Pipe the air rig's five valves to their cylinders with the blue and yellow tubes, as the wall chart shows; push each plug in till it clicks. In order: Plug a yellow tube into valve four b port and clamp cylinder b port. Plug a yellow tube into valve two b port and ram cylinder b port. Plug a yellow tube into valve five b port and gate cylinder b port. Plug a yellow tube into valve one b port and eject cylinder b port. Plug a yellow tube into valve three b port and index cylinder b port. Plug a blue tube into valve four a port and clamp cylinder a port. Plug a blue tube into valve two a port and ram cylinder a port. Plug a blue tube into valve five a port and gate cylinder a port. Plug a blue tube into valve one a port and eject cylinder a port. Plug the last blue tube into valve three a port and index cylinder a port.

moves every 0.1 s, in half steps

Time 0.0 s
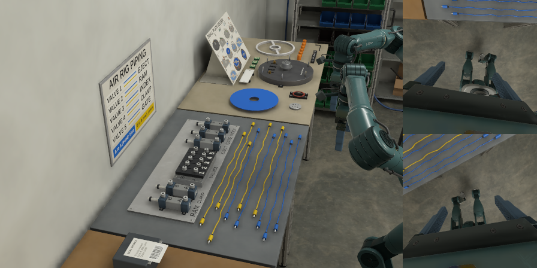C532 R619710637501600500549499587110e679667681 L604701563499600501549500587110e596661489

hold
B504499502
B513496507
B525492513
B538488519
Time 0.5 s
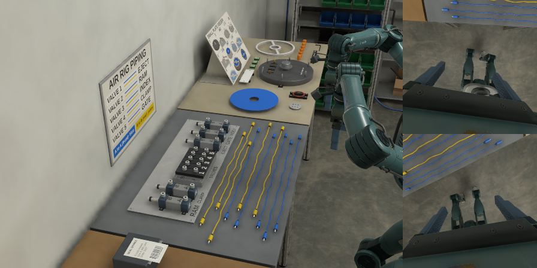C532 R613709640500600501546499589110e673667684 L599701566499600501546500589110e594661491

B549485524
B557484528
B560483530
B562482532
B560482531
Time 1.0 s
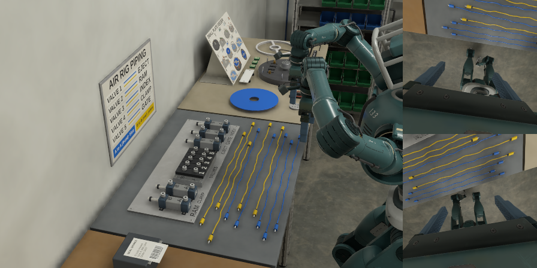C532 R581710654501600500537499593110e638667703 L576701578499600501536500593110e580661503

B555484528
B548486524
B538489520
B527492514
B514496507
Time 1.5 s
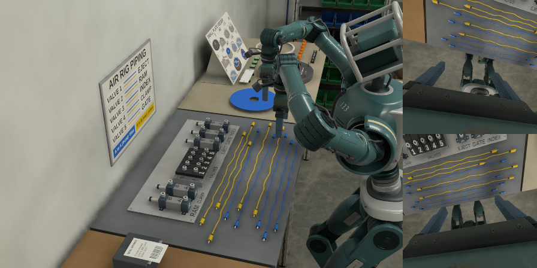C532 R559710661501600500530499596110e609667715 L559701585500600500529500596110e568661511

hold
hold
hold
hold
hold
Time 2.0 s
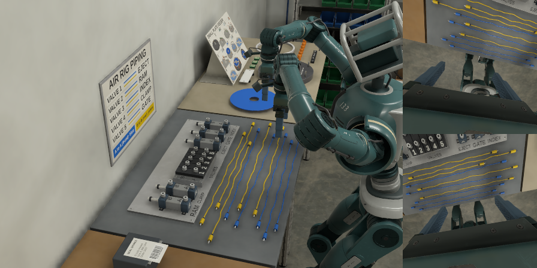C532 R559710661501600500530499596110e608667716 L560701585499600501529500596110e567661511

hold
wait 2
L503502505503498497500
L509504511505498494500
L517504517509496489500e501500498
L525504524511492484500e504496498
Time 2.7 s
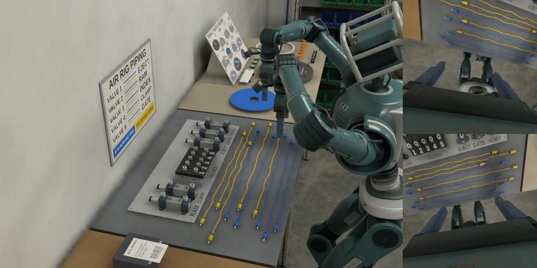C532 R559710661501600500530499596110e608667716 L562702587504600504528495596110e567661511

L529504530515490479500e501498498
L536504538519486474500e500502497
L540500545523482470500e501504496
L542494552524478465500e503502497
L544486559525474461500e501500498
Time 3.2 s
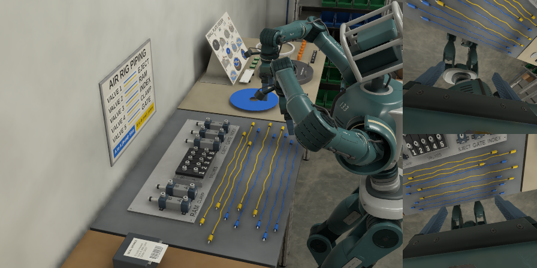C532 R559710661501600500530499596110e608667716 L571702598526594524510473596110e568661511

L542476565528468455500e500502497
L538466569529462451500e501502496
L528458572528456445500e502504494
L514450573528452440500e502504494
L496440575526444436500e502504494
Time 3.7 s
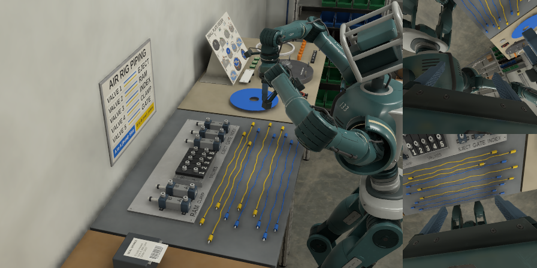C532 R559710661501600500530499596110e608667716 L580692616549566558460458582110e568661510

L473436574524438431500e502502494
L449438569523432427500e502504494
L420444560519426422500e501504493
L394458546515422418500e502504494
L375478530511420417500e502504494
